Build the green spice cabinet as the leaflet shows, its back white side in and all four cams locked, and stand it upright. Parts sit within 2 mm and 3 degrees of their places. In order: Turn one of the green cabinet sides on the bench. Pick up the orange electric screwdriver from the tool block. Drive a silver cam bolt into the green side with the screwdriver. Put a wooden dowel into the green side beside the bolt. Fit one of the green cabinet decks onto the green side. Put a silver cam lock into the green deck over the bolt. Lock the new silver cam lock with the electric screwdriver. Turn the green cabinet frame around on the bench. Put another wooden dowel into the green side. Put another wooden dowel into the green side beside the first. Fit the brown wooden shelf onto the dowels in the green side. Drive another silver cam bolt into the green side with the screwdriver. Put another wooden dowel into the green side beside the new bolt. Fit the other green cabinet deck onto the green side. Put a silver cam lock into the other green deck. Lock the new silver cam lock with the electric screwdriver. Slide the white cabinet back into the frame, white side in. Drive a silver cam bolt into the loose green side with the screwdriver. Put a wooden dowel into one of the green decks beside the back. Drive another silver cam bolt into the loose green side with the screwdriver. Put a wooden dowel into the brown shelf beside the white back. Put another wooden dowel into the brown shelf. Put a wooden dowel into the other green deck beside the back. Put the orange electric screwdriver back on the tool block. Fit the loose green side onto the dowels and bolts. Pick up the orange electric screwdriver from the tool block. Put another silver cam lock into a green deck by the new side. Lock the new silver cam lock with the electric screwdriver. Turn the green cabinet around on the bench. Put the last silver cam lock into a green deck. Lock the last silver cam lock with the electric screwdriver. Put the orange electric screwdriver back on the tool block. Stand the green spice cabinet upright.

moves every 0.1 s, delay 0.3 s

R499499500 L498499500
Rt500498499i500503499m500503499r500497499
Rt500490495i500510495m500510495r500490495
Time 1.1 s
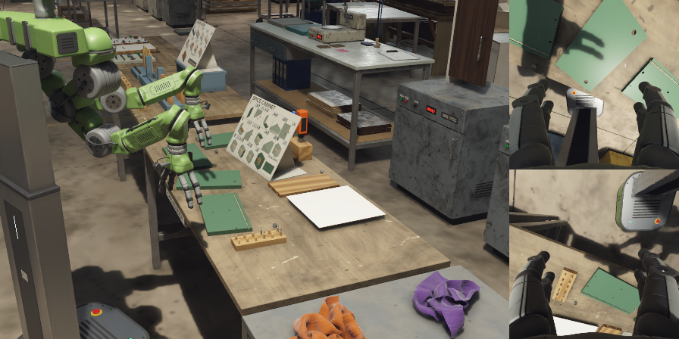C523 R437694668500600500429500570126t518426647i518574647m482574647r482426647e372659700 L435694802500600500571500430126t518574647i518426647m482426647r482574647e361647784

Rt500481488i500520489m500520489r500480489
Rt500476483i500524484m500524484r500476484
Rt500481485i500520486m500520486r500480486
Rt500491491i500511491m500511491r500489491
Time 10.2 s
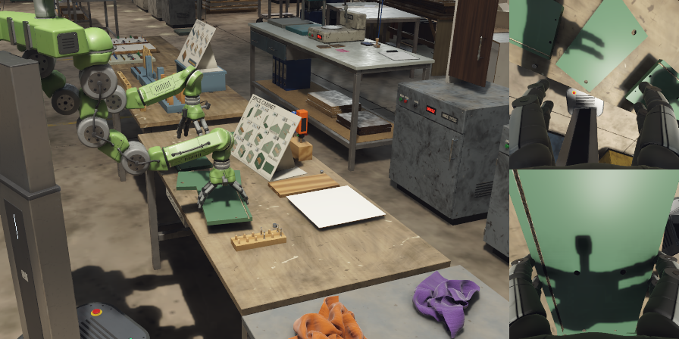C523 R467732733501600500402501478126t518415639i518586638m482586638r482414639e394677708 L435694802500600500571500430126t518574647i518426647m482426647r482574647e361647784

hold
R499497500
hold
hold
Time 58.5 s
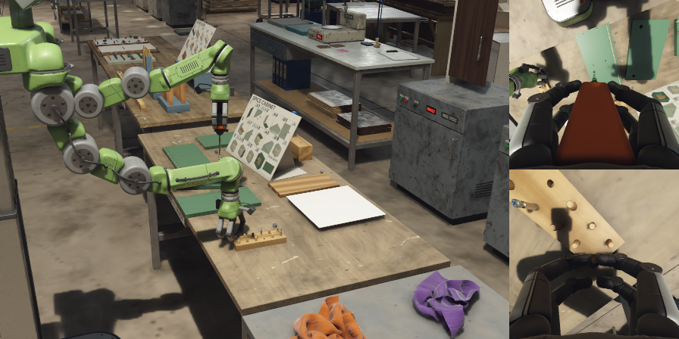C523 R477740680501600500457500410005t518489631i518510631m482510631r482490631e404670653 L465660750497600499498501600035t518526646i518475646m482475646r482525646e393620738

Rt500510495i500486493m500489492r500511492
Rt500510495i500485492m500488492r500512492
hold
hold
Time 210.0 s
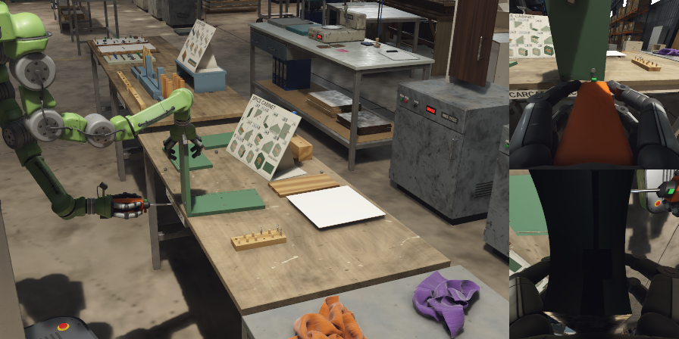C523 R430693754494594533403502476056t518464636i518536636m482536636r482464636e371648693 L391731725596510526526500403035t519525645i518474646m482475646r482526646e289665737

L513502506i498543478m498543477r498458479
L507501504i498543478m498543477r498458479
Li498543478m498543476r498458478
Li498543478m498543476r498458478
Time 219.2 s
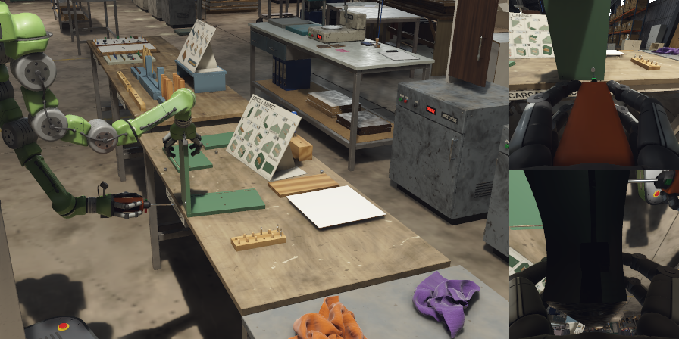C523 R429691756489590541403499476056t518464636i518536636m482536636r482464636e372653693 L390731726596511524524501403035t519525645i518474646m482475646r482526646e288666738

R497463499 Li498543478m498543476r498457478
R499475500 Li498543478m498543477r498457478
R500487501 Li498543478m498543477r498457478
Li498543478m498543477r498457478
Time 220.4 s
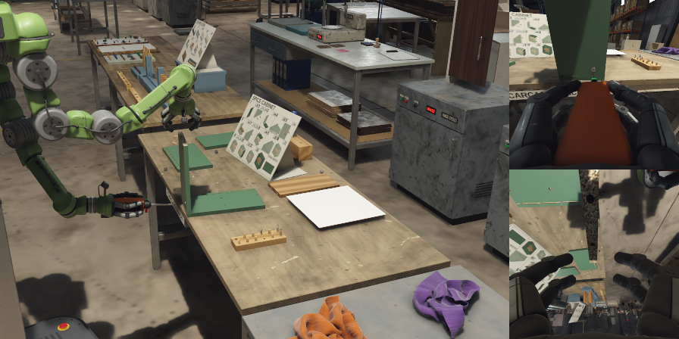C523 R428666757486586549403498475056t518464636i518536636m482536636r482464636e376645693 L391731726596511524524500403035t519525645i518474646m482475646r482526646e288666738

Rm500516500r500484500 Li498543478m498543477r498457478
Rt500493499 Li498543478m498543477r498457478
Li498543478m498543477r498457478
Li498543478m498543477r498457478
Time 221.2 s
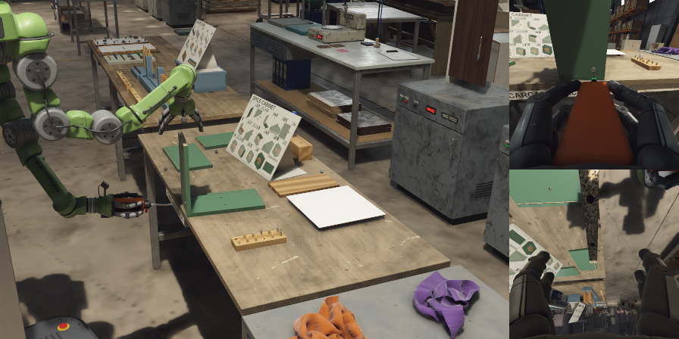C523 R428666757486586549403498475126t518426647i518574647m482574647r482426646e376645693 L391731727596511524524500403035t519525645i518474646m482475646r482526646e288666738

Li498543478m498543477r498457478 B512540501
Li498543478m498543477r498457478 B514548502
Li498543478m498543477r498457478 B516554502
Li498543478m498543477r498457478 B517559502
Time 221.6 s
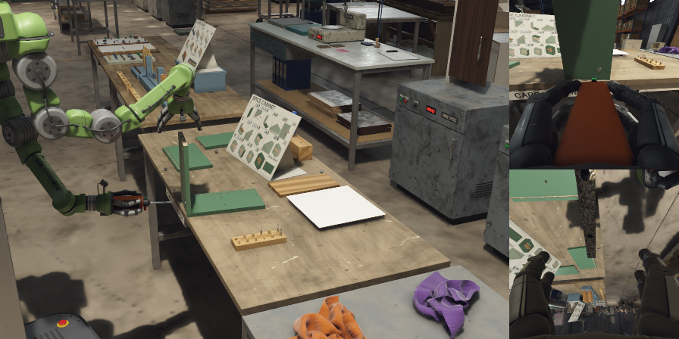C523 R426666764486586549403498475126t518426646i518574647m482574647r482426646e373645701 L388731733596511524525501403035t519525645i518474646m482475646r482526646e284666746

Li498543478m498543477r498457478 B518562502
Li498543478m498543477r498457478 B518562502
Li498543478m499543477r498457478 B517561502
Li498543478m499543477r498457478 B516558502
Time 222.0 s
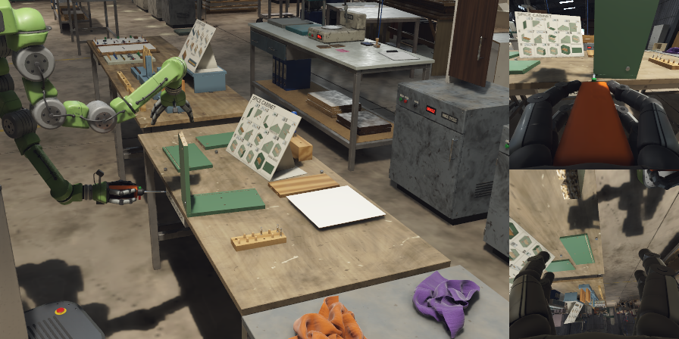C523 R415666789486586548403498475126t518426646i518574647m482574647r482426646e363645724 L378731758596511525525500403035t519525645i518474646m482475646r482526646e275666768

Li498543478m499543477r498457478 B515553501
Li498543478m499543477r498457478 B514547501
Li498543478m499543477r498457478 B512539501
Li499543478m499543477r498457478 B509530501
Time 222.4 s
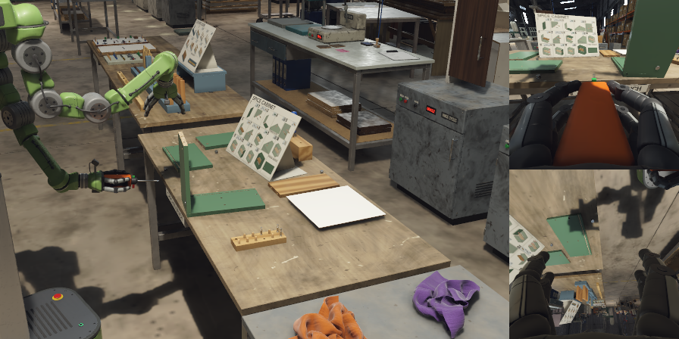C523 R404666815485586548403498474126t518426646i518574647m482574647r482426646e352645750 L367731784596511525526500403035t519525645i518474646m482475646r482526646e264666794

Li499543478m499543477r498457478 B505519501
Li499543478m499543477r499457478 B502509500
Li499543478m499543477r499457478
Li499543478m499543477r499457478
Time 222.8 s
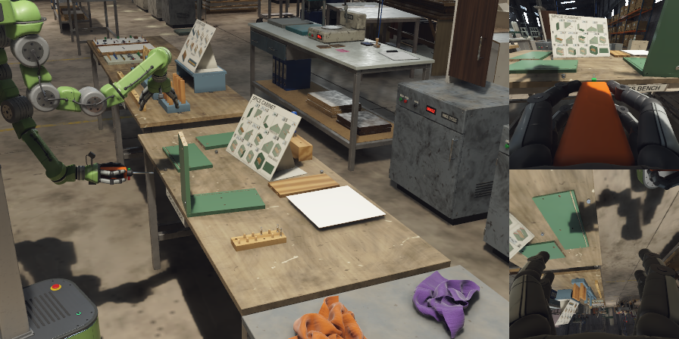C523 R396666834485586548403498474126t518426646i518574647m482574647r482426646e345645767 L359731802596511526526500403035t519525645i518474646m482475646r482526646e256666811

Li499543478m499543477r499457478
Li499543478m499543477r499457478
Li499543478m499543477r499457478
Li499543478m499543477r499457478
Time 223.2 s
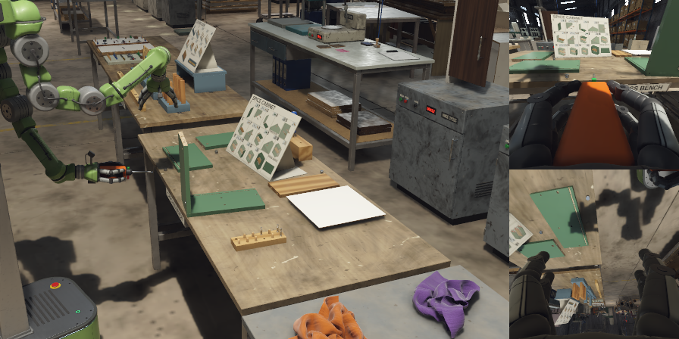C523 R395666834485586549403498474126t518426646i518574647m482574647r482426646e344645769 L358731803596511526526501403035t519525645i518474646m482475646r482526646e255666813

Li499543478m499543477r499457478
Li499543478m499543477r499457478
Li499543478m499543477r499457478
Li499543478m499543477r499457478
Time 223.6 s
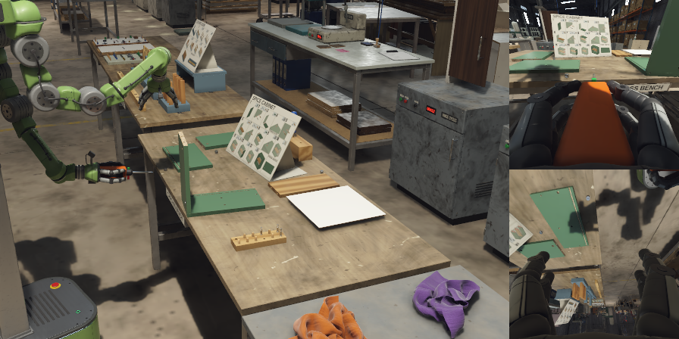C523 R395666835485586548403498474126t518426646i518574647m482574647r482426646e344645770 L358731803596511526526500403035t519525645i518474646m482475646r482526646e255666813

Li499543478m499543477r499457478
Li499543478m499543477r499457478
Li499543478m499543477r499457478
Li499543478m499543477r499457478
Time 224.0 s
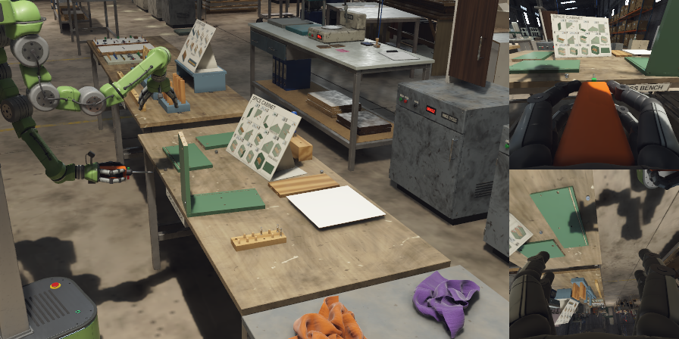C523 R395666834485586549403498474126t518426646i518574647m482574647r482426646e344645770 L358731803596511526526500403035t519525645i518474646m482475646r482526646e255666813

Li499543478m499543477r499457478
Li499543478m499543477r499457478
Rt500503500i500498500m500498500r500502500 Li499543478m499543477r499457478
R500499496499500500500t500508500i500492500m500493500r500508500 Li499543478m499543477r499457478
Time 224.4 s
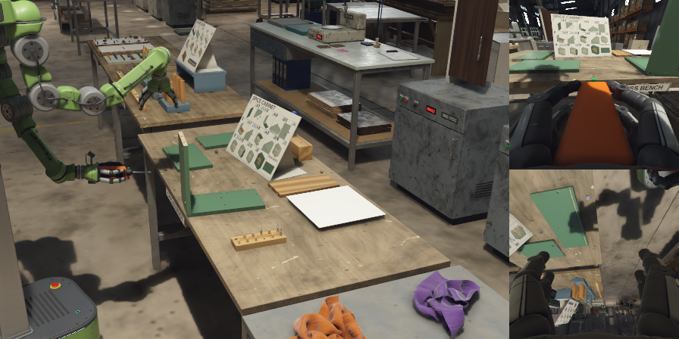C523 R395666835485586548403498474126t518426646i518574647m482574647r482426646e344645770 L358731803596511526526500403035t519525645i518474646m482475646r482526646e255666813

R503499490498500499500t500512500i500488500m500488500r500512500 Li499543478m499543477r499457478
R507498479497500499500t500511500i500489500m500489500r500512500 Li499543478m499543477r499457478
R512498467495500498500t500508500i500489500m500489500r500512500 Li499543478m499543477r499457478
R516498459493500498500t500506500i500489500m500489500r500512500 Li499543478m499543477r499457478
R518498455492501498500t500504500i500489500m500489500r500512500 Li499543478m499543477r499457478
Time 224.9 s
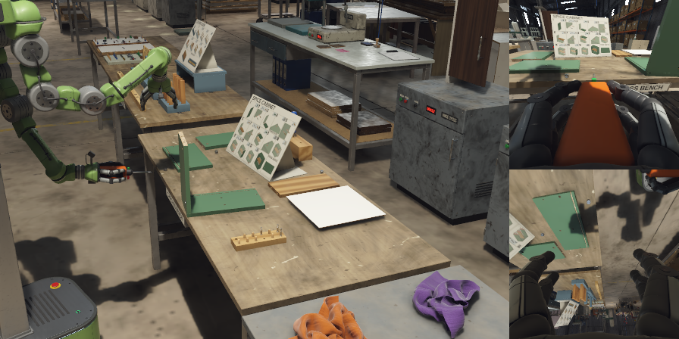C523 R397666831486587547403498474112t518436647i518564647m482564647r482436647e344644769 L358731803596511526526500403035t519525645i518474646m482475646r482526646e255666813

R519498453491501497500t500505500i500489500m500489500r500512500 Li499543478m499543477r499457478
R519498453491500497500t500507500i500489500m500489500r500512500e503478487 Li499543478m499543477r499457478e500501500
R518498453491500497500t500508500i500489500m500489500r500512500 Li499543478m499543477r499457478
R518498453491500497500t500509500i500489500m500489500r500512500 Li499543478m499543477r499457478
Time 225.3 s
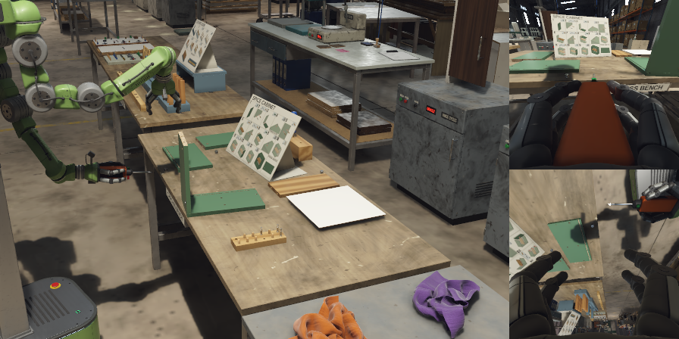C523 R405666813489592538403498475091t518444647i518551647m482551647r482450647e346640764 L358731803596511526526500403035t519525645i518474646m482475646r482526646e255666813

R519498453491500497500t500509500i500488500m500488500r500512500 Li499543478m499543477r499457478
R519498453491501497500t500509500i500488500m500488500r500512500 Li499543478m499543477r499457478
R519498452491501497500t500509500i500490500m500490500r500505500 Li499543478m499543477r499457478
R519497453491500497500t500511500m500494500r500505500 Li499543478m499543477r499457478
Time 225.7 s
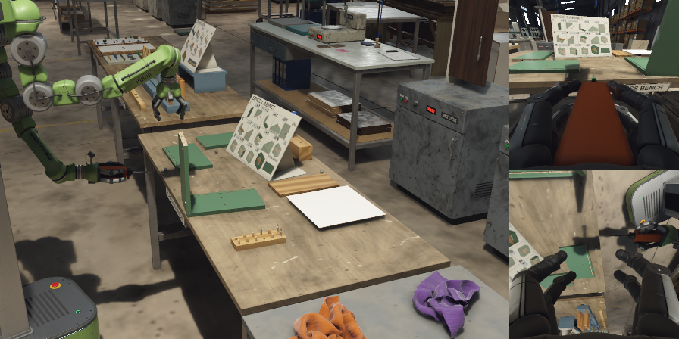C523 R414666791492596526403499475069t518454647i518538647m482538647r482464647e347632758 L358731803596511526526500403035t519525645i518474646m482475646r482526646e255666813

R518498453491500497500t500512500m500496500r500502500 Li499543478m499543477r499457478
R518498453491501497500t500502499i500495499m500495499r500505499 Li499543478m499543477r499457478
R517498457492501498500t500504499i500490498m500490498r500509498 Li499543478m499543477r499457478
R515498461492500498500t500504500i500500499m500500499r500499500 Li499543478m499543477r499457478
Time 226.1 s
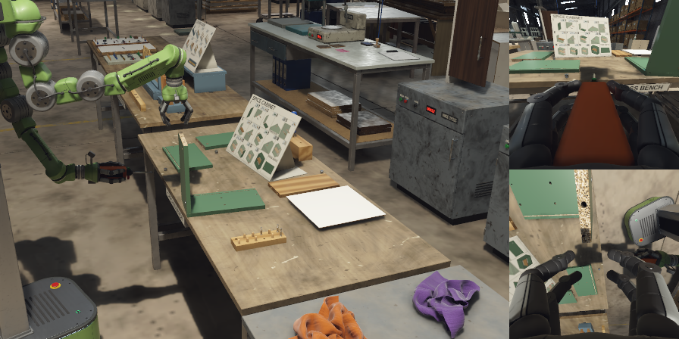C523 R423665770496599514403500476045t518466647i518527647m482527647r482473647e351626753 L358731803596511526526500403035t519525645i518474646m482475646r482526646e255666813

R511498471494500498500t500505499i500497499m500498499r500503499 Li499543478m499543477r499457478
R506498482496500498500t500502500i500505501m500505501r500496501 Li499543478m499543477r499457478
R502498492 Li499543478m499543477r499457478
Rt500500501 Li499543478m499543477r499457478
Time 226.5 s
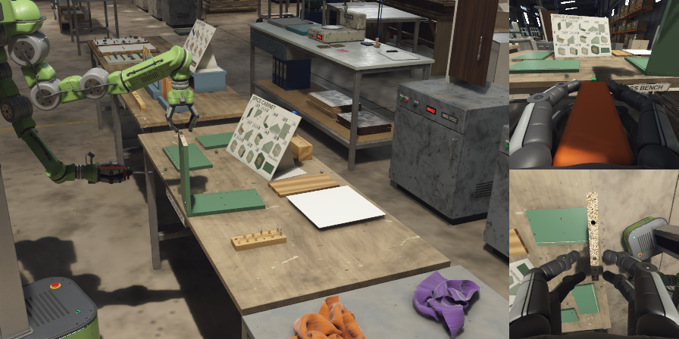C523 R431665751499600502403499477034t518473646i518522646m482522646r482477646e356623748 L358731803596511526526500403035t519525645i518474646m482475646r482526646e255666813

Li499543478m499543477r499457478
Rr500499500
hold
hold
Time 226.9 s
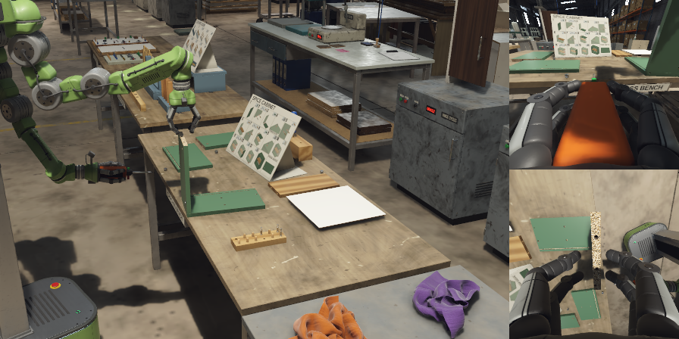C523 R432665747500600500403500476036t518474646i518526647m482525647r482475646e357622747 L358731803596511526526500403035t519525645i518474646m482475646r482526646e255666813

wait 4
R495505501e495498500 Le500501500
R492512502
R493517502500499499500
R496520502
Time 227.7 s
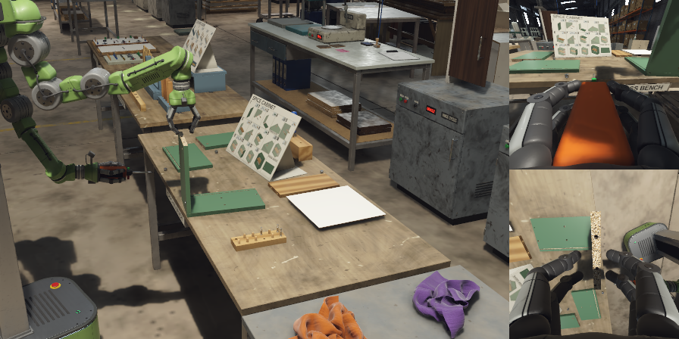C523 R432665748500600500403500477036t518474647i518526647m482526647r482474647e357623747 L358731803596511526526500403035t519525645i518474646m482475646r482526646e255666813

R497521501
R498521500500500500500
R498518500
R498514500
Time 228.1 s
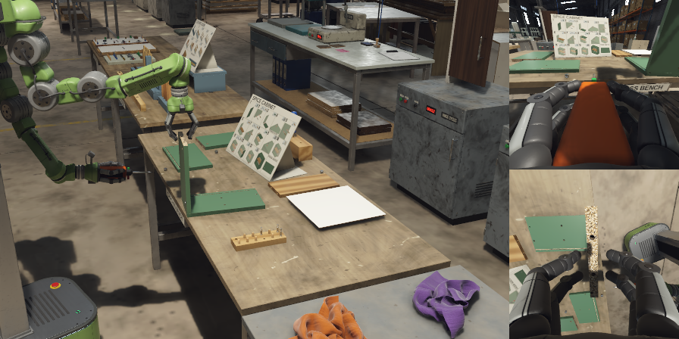C523 R430672748501600500403501476036t518474647i518526647m482526647r482474647e354626747 L358731803596511526526500403035t519525645i518474646m482475646r482526646e255666814

R498507500
hold
hold
Rt500503500i500497500m500497500r500503500
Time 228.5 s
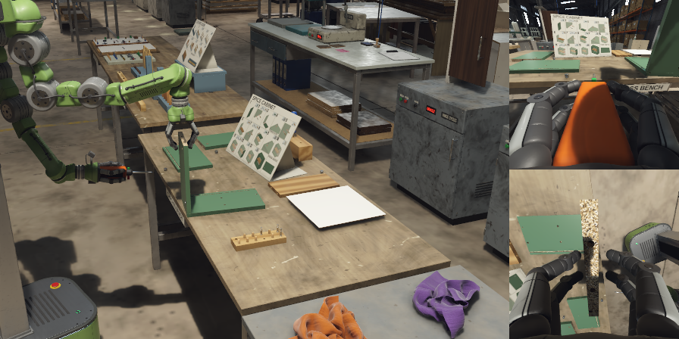C523 R430681748500600500403500476036t518474647i518526647m482526647r482474647e354631747 L358731803596511526526500403035t519525645i518474646m482475646r482526646e255666814

Rt500505500i500495500m500495500r500505500
Rt500505500i500495500m500495500
Rt500505500i500495500m500495500r500505500
Rt500505500i500495500m500495500r500505500
Rt500505500i500495500m500495500r500505500
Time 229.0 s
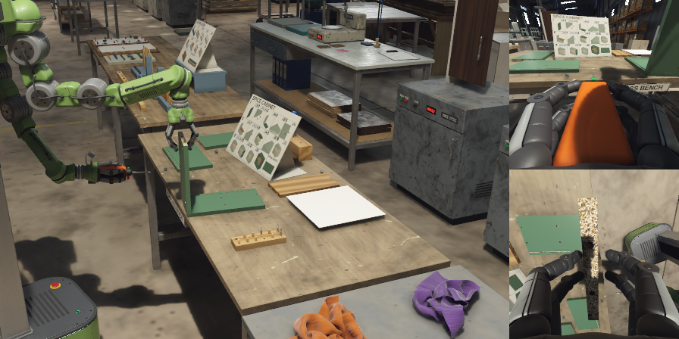C523 R430681748500600500403500476031t518477647i518524647m482524647r482476647e353632747 L358731803596511526526500403035t519525645i518474646m482475646r482526646e255666814

Rt500505500i500495500m500495500r500505500
Rt500501500i500495500m500495500r500505500
Ri500495500m500495500r500501500
R498499500i500495500m500495500r500499500
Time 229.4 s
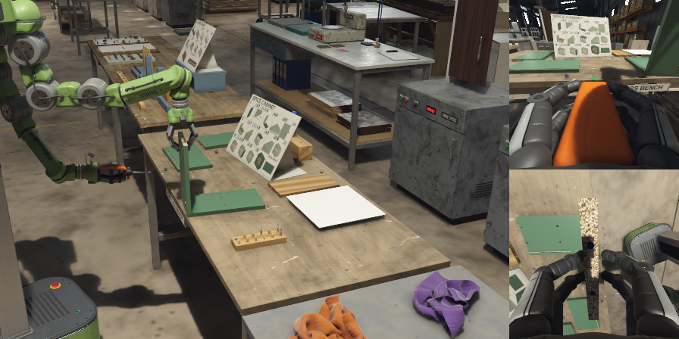C523 R430681748500600500403500476020t518482647i518518647m482518647r482482647e353632747 L358731803596511526526500403035t519525645i518474646m482475646r482526646e255666814

Ri500497500m500499500
Rt500513495i500484493m500484493r500519492
Rt500525488i500469482m500469482r500536481
Rt500533481i500459471m500459471r500545470
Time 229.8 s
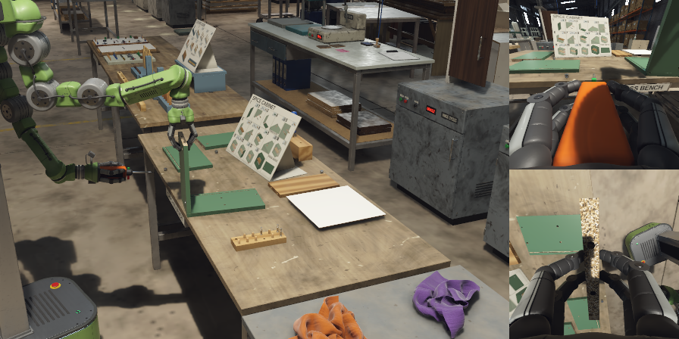C523 R430681748500600500403500476014t518483647i518513647m482513647r482483647e353632747 L358731803596511526526500403035t519525645i518474646m482475646r482526646e255666814

Ri500460471r500543471
Rt500530482
Rm500459471
hold
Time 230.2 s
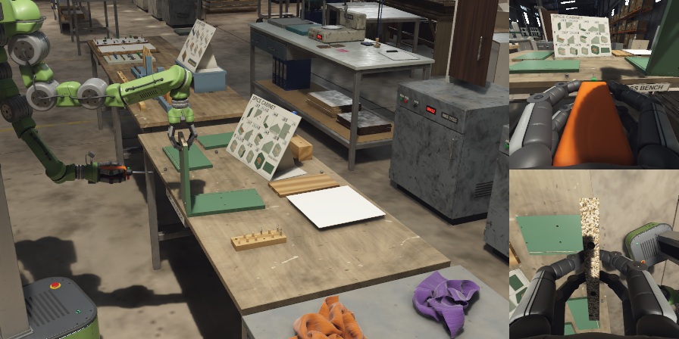C523 R430682748500600500403500476010t518486646i518511646m482511646r482486646e354632747 L358731803596511526526500403035t519525645i518474646m482475646r482526646e255666814

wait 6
R498497500
hold
hold
R496497506500504500500
R495496511500509500500
R494496517500513500500
R495496521500516499500i500460471r500541473
R496496523500518499500
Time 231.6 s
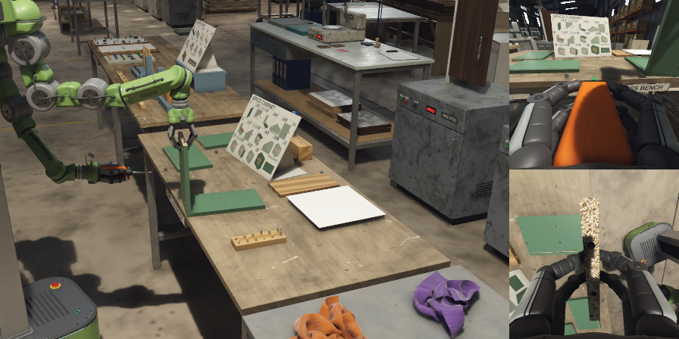C523 R430682749500600500402500478009t518486646i518511646m482511646r482486646e353632747 L358731803596511526526500403035t519525645i518474646m482475646r482526646e255666814

R496496523500519500500
R498496522500518500500
R500496521500518500500
R501496521500518500500
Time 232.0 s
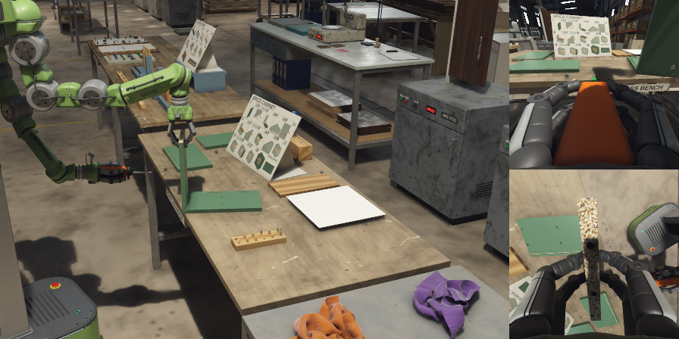C523 R429682758500600500400500500009t518486646i518511646m482512646r482487646e353634751 L358731803596511526526500403035t519525645i518474646m482475646r482526646e255666814

R502496521500518499500
R504496521500518499500
R505496520500518500500
R506496519500519500500
